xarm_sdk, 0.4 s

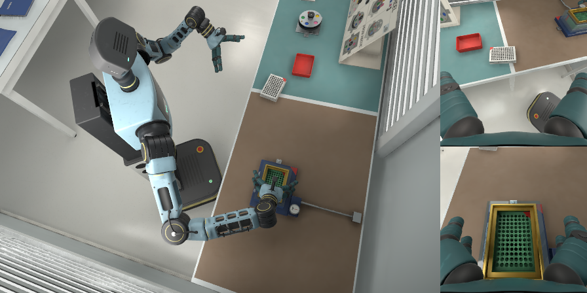R 430 -408 89, 43 60 -68, 81 -58 0, 112, tips 19 -82 121, 19 83 121, -19 80 122, -19 -80 122. L 455 151 201, 47 -57 -68, -77 -64 1, 112, tips 19 95 113, 19 -95 113, -19 -92 115, -19 93 114. Base. Camera 263 -648 1218, 1 38 -93, 94 -32 -12
right.set_servo_cartesian([429.8, -407.6, 89.3, -179.8, -47.4, 54.3])
right.set_gripper_position(850)
right.move_thumb(18.6, -81.8, 120.9)
right.move_index(18.6, 82.6, 121.1)
right.move_middle(-18.6, 79.9, 122.5)
right.move_ring(-18.6, -80.1, 122.5)
left.set_servo_cartesian([455.2, 150.6, 200.6, 179.3, -47.2, -49.7])
left.set_gripper_position(850)
left.move_thumb(18.6, 94.6, 112.8)
left.move_index(18.6, -94.8, 112.7)
left.move_middle(-18.6, -92.2, 114.6)
left.move_ring(-18.6, 93.1, 113.8)
base.move(0.0, 0.0, 0.0)

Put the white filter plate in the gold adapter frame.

right.set_servo_cartesian([430.6, -405.0, 101.9, -179.8, -47.4, 54.3])
right.move_thumb(18.6, -67.8, 130.5)
right.move_index(18.6, 72.3, 127.1)
right.move_middle(-18.6, 67.8, 130.5)
right.move_ring(-18.6, -66.9, 130.7)
left.set_servo_cartesian([455.1, 150.6, 200.7, 179.3, -47.2, -49.7])
left.move_thumb(18.6, 94.4, 112.4)
left.move_index(18.6, -94.9, 112.8)
left.move_middle(-18.6, -93.6, 113.1)
left.move_ring(-18.6, 94.5, 112.3)
